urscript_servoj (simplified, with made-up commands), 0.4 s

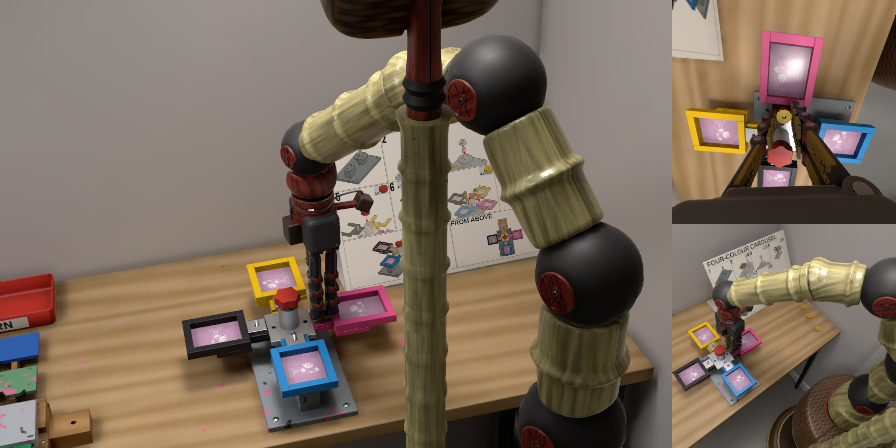R joints -33 0 30 97 0 53 -73, 457 273 106, 1 0 -100, -97 -26 -1, 22. Torso joints 121. Camera -799 341 1059, 84 -7 -54, -11 -99 -5
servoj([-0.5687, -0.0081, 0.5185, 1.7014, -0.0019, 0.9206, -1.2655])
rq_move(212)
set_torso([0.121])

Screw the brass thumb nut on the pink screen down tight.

servoj([-0.5700, -0.0045, 0.5183, 1.6990, -0.0038, 0.9222, -1.1566])
rq_move(230)
